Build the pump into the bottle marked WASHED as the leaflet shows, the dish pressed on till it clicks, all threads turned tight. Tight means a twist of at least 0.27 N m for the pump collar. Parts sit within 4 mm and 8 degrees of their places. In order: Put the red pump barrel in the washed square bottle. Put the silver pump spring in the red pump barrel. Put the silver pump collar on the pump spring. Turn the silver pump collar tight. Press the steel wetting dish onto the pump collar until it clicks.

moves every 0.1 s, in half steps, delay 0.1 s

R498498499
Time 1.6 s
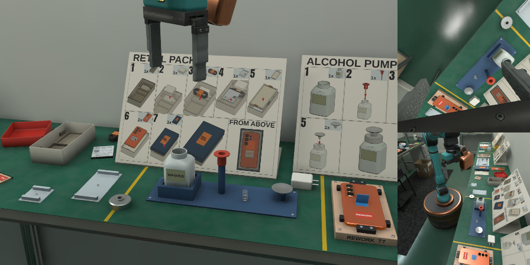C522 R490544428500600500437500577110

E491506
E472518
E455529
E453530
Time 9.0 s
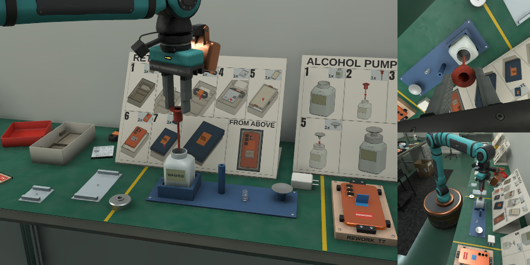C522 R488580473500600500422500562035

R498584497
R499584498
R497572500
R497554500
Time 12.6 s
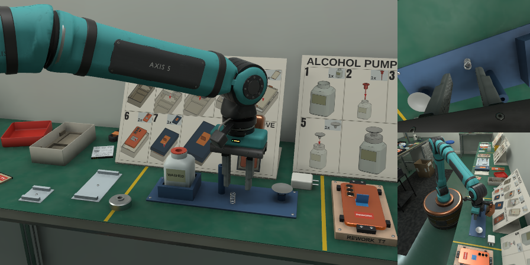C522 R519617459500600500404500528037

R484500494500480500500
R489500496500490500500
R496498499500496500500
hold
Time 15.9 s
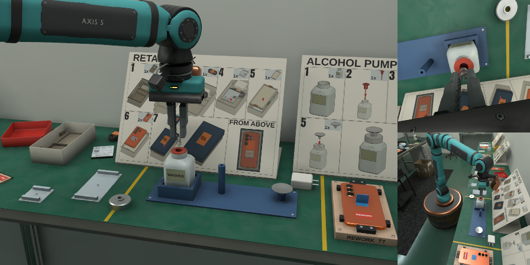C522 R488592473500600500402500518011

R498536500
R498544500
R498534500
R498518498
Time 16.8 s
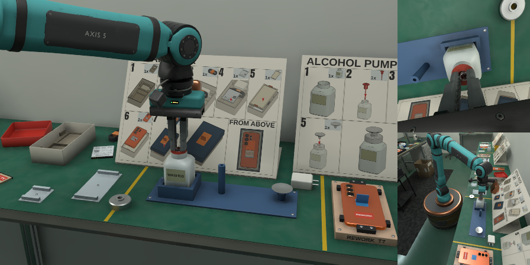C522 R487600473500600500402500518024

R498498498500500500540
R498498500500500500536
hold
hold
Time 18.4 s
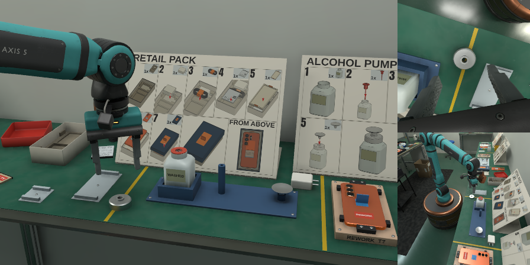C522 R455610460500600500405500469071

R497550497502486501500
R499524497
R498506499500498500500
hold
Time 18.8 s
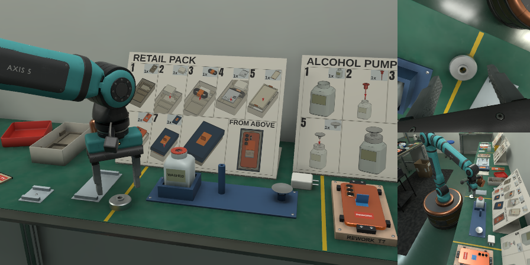C522 R455617460500600500407500463071

hold
hold
R500516500
R503534499
R503542499
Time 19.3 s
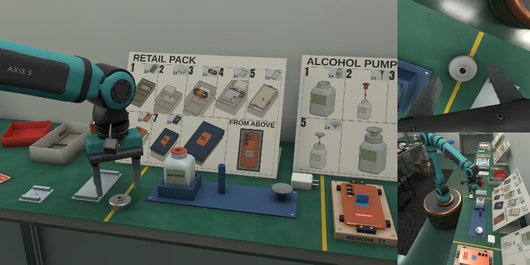C522 R455620460500600500407500464071

R500534500
R498520499
hold
hold
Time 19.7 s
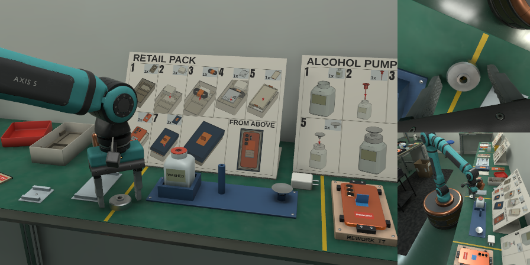C522 R455625460500600500407500464071

hold
R498498499500500500460
R498498499500500500460
R499498497500500500460
R499498497500500500460
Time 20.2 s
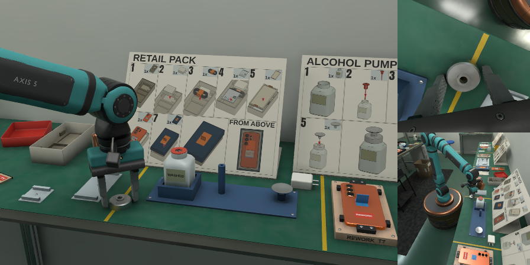C522 R455625460500600500407500464048

R501498498500500500490
R500498500500500500490
R500482500500494500490
R498454499500482500500
R498422499500472500500
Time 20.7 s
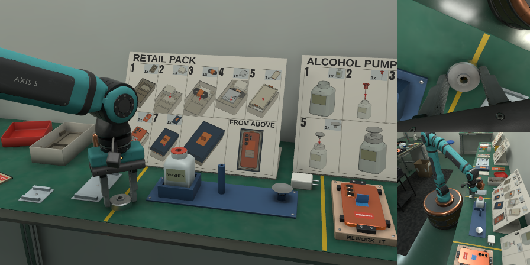C522 R455622460500600500409500459048

R498398499500468500500
R502386501500466500500
R506382501500466500500
R522392507500466500500
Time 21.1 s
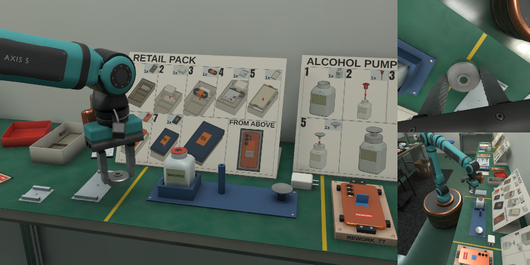C522 R455605460500600500418500443048

R547406517500468500500
R574434530500468500500
R595462539499468501500
R604486541500466500500
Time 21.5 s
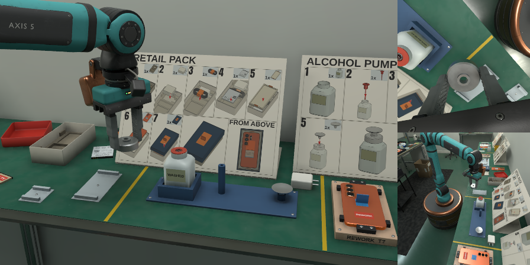C522 R465589464500600500432500427048

R605498541499466498500
R591508536499472498500
R570516527499478498500
R543516516502486499500
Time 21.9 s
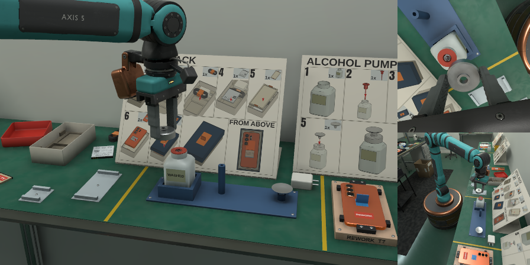C522 R484590471499600499448499414048

R519508505
hold
hold
R498498501
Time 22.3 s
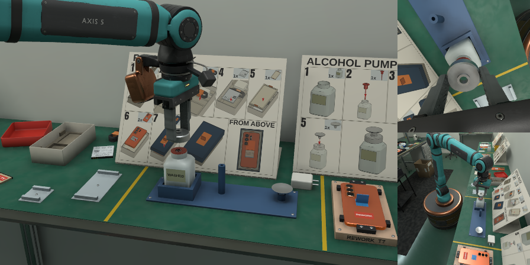C522 R488591473500600500452500412048

hold
hold
R499518498
R499538498
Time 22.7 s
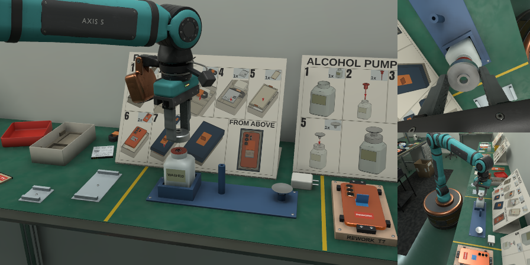C522 R488592473500600500452500412048

R497548499
R497538499
R496520497
hold
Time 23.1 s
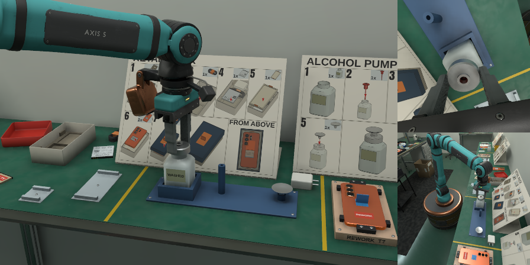C522 R487600473500600500452500412048

R499500498
hold
hold
R499500498500544500500
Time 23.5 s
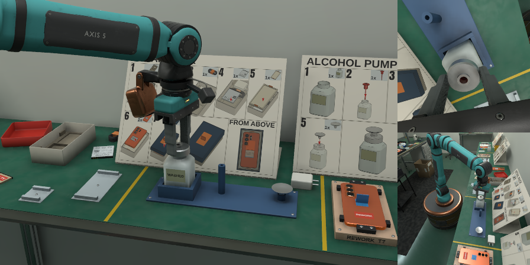C522 R487600473500600500452500412048

R499500498500590500500
R497500499500620500500
R499500499500624500500
R498500499500624500500
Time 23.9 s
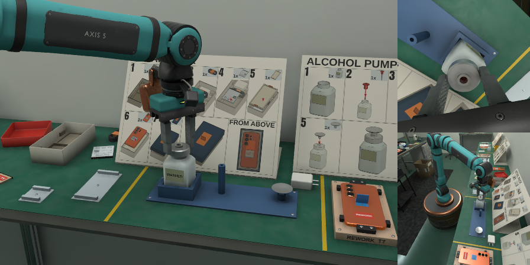C522 R488600473500600500405500469048

R498502499500624500500
R498500500500624500500
R498500500500626500500
R500502500500626500500
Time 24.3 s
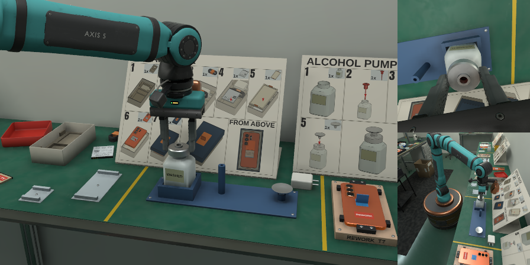C522 R488600473500600500412500547048

R499502498500626500500
R499500498500624500500
R499500499500624500500
R498500499500624500500
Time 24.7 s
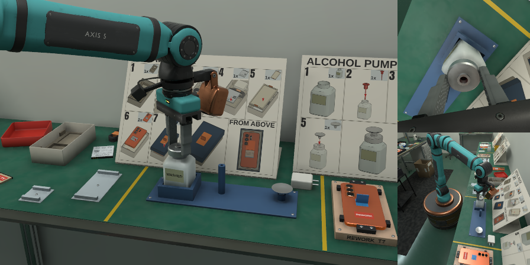C522 R488600473500600500472500596048

R498500499500624500500
R498500500500624500500
R498500498500626500500
R498500498500626500500
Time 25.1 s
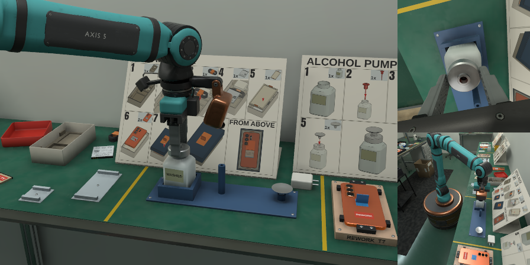C522 R488600473500600500541500591048

R499500498500626500500
R499500498500624500500
R499500499500624500500
R498500499500624500500
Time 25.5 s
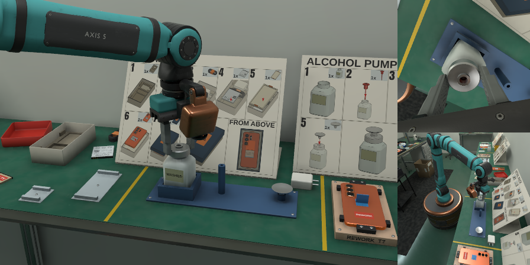C522 R488600473500600500594500533048

R498500499500624500500
R498500500500626500500
R498500500500618500500
R499500498500580500500
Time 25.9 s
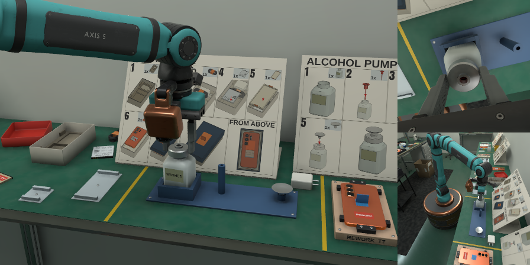C522 R487600473500600500586500449048

R499500498500538500500
hold
hold
hold
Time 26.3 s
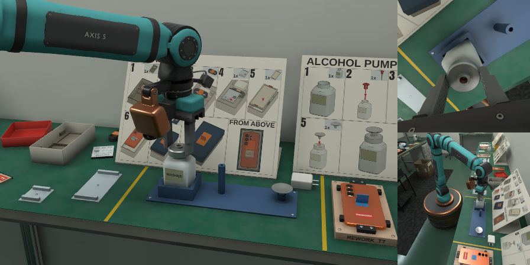C522 R488600473500600500581500442048

R499498498
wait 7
R499498498500500500511
hold
hold
hold
R497498500500490500500
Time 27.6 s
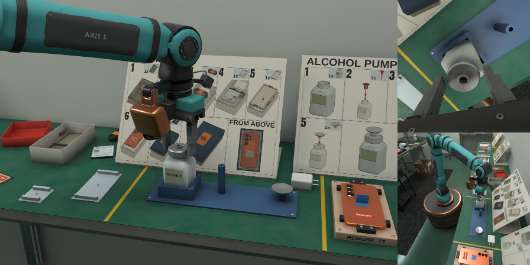C522 R488601473500600500582500442059

R499498498500450500500
R500500500500408500500
R500500500500382500500
R498500501500374500500
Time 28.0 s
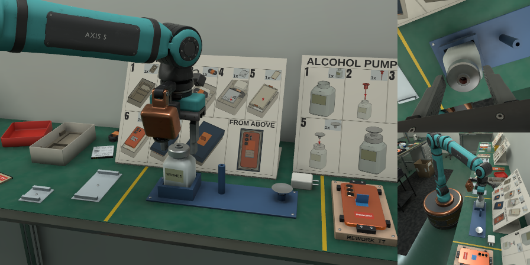C522 R488601473500600500599500486059

R498498498500374500500
R498498498500374500500
R499498498501374498500
R498498499501374498500
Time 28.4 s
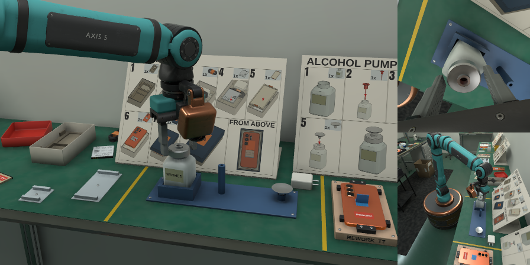C522 R488601473500600499577501563059

R498496499501374498500
R499496498500374500500
R499498498500374500500
R498498499500374500500
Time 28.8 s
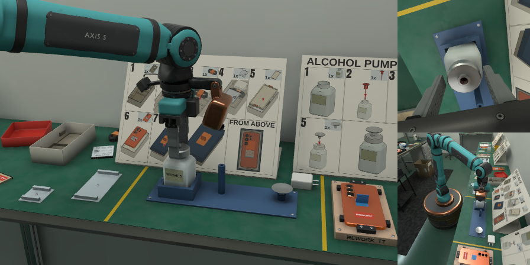C522 R488601473500600500506500600059

R498498500500374500500
R498498500502374500500
R498498499502374501500
R499498497500374500500
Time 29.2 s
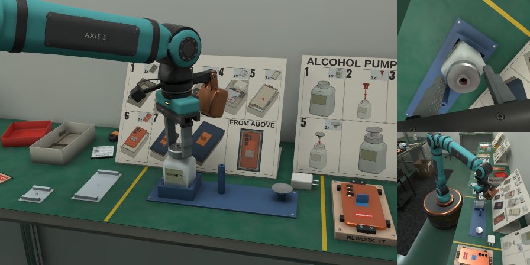C522 R487601473500600500424500565059

R499498499500374500500
R499498498500374500500
R499498498500374500500
R500498498500374500500
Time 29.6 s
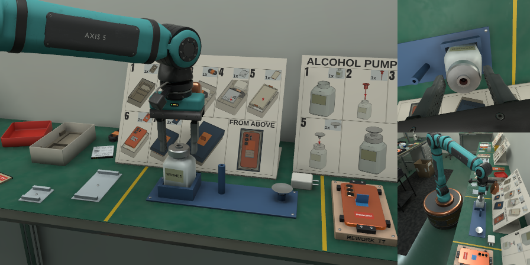C522 R488601473500600500400500498059

R498498500500374502500
R498498500500374502500
R498498499500374500500
R498498499500374500500
